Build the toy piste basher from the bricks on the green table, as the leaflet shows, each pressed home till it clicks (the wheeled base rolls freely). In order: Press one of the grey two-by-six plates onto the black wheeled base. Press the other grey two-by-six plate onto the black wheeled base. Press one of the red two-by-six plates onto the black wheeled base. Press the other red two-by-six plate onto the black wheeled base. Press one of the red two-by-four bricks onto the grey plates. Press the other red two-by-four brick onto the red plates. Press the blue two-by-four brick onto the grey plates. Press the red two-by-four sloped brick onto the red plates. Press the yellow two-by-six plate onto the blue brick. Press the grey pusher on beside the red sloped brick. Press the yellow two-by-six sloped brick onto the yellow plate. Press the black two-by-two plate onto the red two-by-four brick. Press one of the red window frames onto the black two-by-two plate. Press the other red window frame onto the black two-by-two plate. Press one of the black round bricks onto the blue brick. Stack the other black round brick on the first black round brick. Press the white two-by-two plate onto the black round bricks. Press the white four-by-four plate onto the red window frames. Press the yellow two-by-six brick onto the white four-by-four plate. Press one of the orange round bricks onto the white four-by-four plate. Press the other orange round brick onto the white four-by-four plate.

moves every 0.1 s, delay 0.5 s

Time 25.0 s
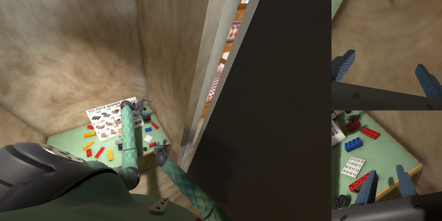C545 R492709366493556583600507503034e582686229 L468674432582546535517423562110e449684294 E524545

R505519480512499500500 L499493501485492504500
R509536475515498500500e502504460 L499496501476487506500
R511543479515498500500e497503464 L499504500471483507500
R511544482512498500500e493503470 L499508502470480509500
R506534486508499500500e490502479 L498510503472479510500
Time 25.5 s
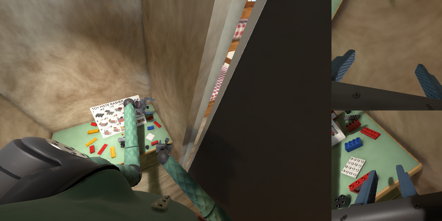C546 R494709366495555583600507502034e582686226 L472674433582546534517424562110e450684296 E525545

R503520491e493501490 L497512502473477510500
Re497500498 L497512502474475510500
L497513502476473512500
L497514502478472513500
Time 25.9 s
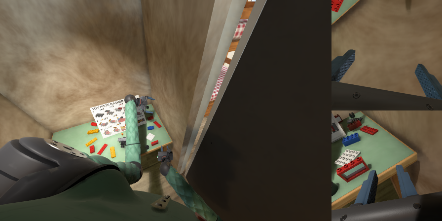C545 R498724358493538592600506506034e581687210 L471674434571564529507452587110e452682302 E525545

L497517501480472513500
L497520501481471514500
L496522501483470515500
L495524502486469516500
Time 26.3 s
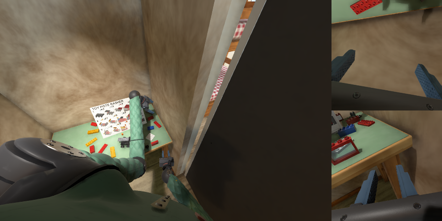C545 R499732355492533594600505507034e580688206 L470680435551583521479489597110e459679308 E525545

L494526504488470516500
L494526507491472515500e510492514
L492524513494480511500
L490522517497489507500
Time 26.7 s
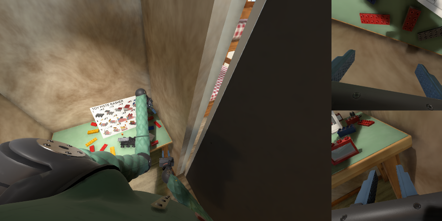C545 R499732355492533594600505506034e579688206 L468688436527596511441508581110e466677312 E525545

L488518522499495503500
L488516525
L487515527
R501499499 L487514527
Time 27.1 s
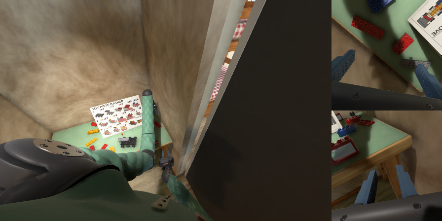C545 R499732355492533594600505506034e579687206 L466698438506600502415504552110e470674315 E525545

L487514527
L487514527
L487515527
L487513525
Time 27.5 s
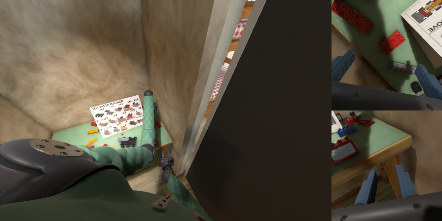C546 R499732355492533594600505506034e579687206 L460708449500600499409500542110e467669326 E525545

L493507515
hold
hold
L501497498
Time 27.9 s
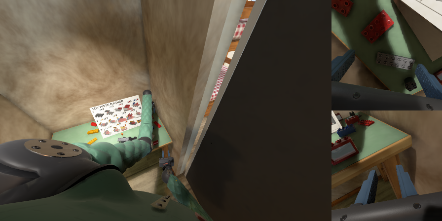C546 R499732355492533594600505506034e579687206 L456714459500600499410500543110e464665333 E525545

hold
hold
R501499500 L500498500
R502499501 L501498500
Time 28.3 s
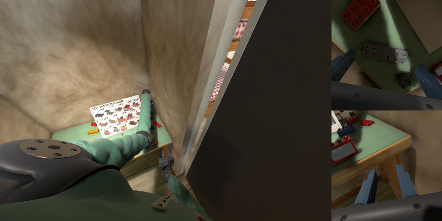C546 R499732354492533594600505506034e580687205 L452719466500600499410500543110e461660340 E525545

hold
L501498499
hold
hold
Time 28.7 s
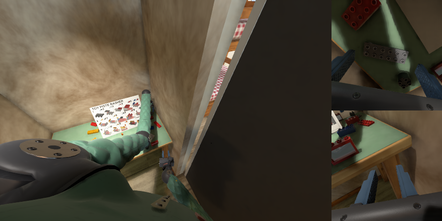C546 R499732355492533594600505506034e579687206 L452719466500600500410500543110e461660340 E525545

L501512497
L502525497e494497504
L502525497
L500513499
L500506499
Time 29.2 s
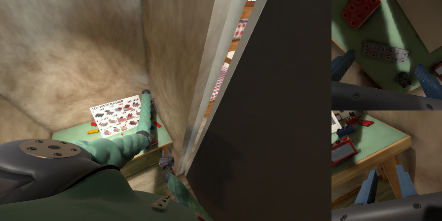C546 R499732355492533594600505506034e580687206 L452719467500600500410500543110e461660340 E525545

L500501498501500500460
L500498498501500500460
L500497499500500500460
L500497499500500500460
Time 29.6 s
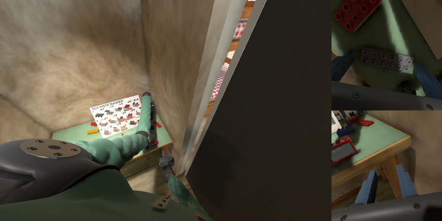C546 R499732355492533594600505506034e580687206 L453727466500600499410500543110e460660340 E525545

L500498499500500500490
L500499499500500500490
L500498499500500500490
hold
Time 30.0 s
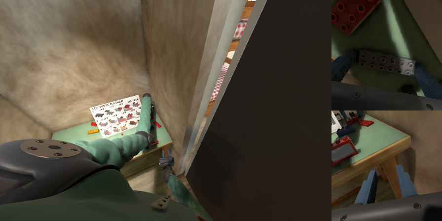C546 R499732355492533594600505506034e580687206 L453729466500600500410500543095e460660340 E525545

L501496498
L501488499
L501478499
L500473499
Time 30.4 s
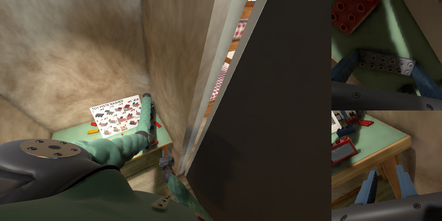C546 R499732355492533594600505506034e580687206 L453729466500600500410500543095e460660340 E525545

L501473496
L506477487
L512479477
L514482470
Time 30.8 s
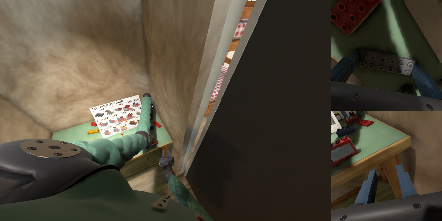C546 R499732355492533594600505506034e580687206 L453726466500600500410500543095e460660340 E525545

L514481470
L513482470
L514482471e508510480
L513482470
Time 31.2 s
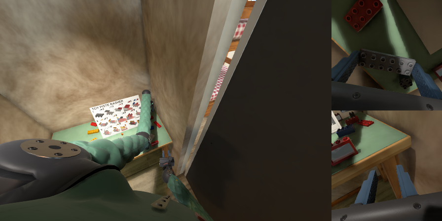C546 R499732355492533594600505506034e580687206 L454717464500600500410500543095e462662338 E525545

L514480471
L513474472500500501500e517506483
L510466475502500501500e530500486
L502454476505500502500e540497486
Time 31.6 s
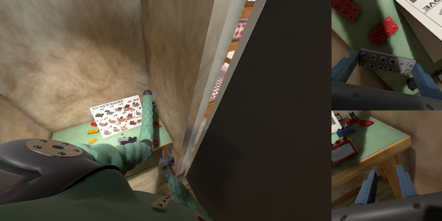C546 R499732355492533594600505506034e580687206 L460709451500600500410500543095e468670324 E525545

L491446477508500504500e528499485
L475449476511500505500e503507484
L462456475511500505500e486511482
L452464473510500504500e478513482
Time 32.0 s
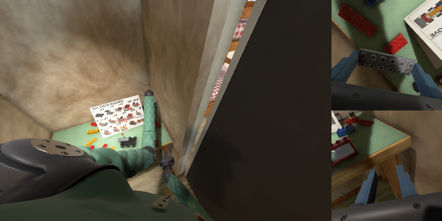C546 R499732355492533594600505506034e580687206 L464702441500600501410500543095e472673318 E525545

L448472473509500504500e475512484
L446480472507500503500e473512484
L444483471506500503500e471511485
L444487471504500502500e470510486
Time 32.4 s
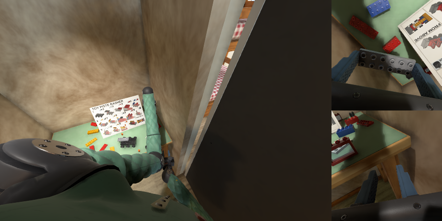C545 R499732356492533594600506506034e579687206 L458680431495599514410489542095e479676307 E525545

L443491471503500502500e470509487
L441494471502500501500e470507488
L443496472e470506489
L442498473e468505490
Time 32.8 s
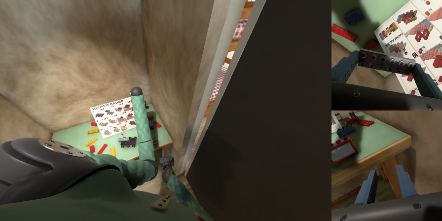C545 R499732356492533594600505506034e580687207 L440671421491596525411481541095e472680301 E525545

L443500474e469504490
L441502473e468503491
L441505474499500500500e467502491
L443507476498499500500e460501490
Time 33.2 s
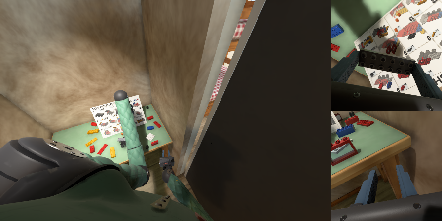C545 R499732356492533594600505506034e580687207 L413667408489595530411477540095e457684294 E525545

L441509476497499500500e455499488
L442511477496500499500e459498490
L442514479496500498500e464496494
L442518481496500498500e465495495
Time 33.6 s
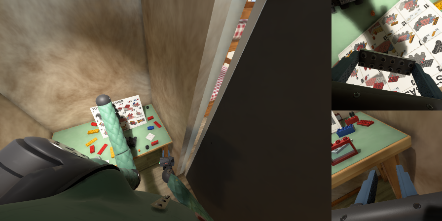C545 R500732356492533594600505506034e580687207 L392668398489595530411477540095e447686290 E525545

L442520482495500499500
L444522484494500499500
L445525486494500498500
L446528489494500498500e465491500
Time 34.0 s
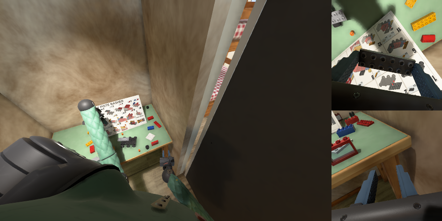C545 R500732356492533594600505506034e581687207 L365673388490596525411481540095e427685285 E525545

L447530490494500499500e464489500
L449532492494500499500e466488503
L450535493495500498500e467487507
L451538495495500498500e467485509
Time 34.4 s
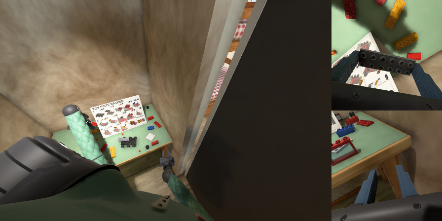C545 R500732356492533594600505506034e581687207 L341683382493598517410487542095e414683284 E525545

L454540497495500499500e469484511
L459540499496500499500e472484513
L465540499497499499500e476485514
L474536500498500500500
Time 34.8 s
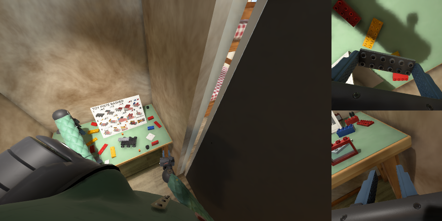C545 R501732356492533594600505506034e581687207 L322695379496599509410492543095e403679283 E525545

L485529501
L494516500
hold
hold
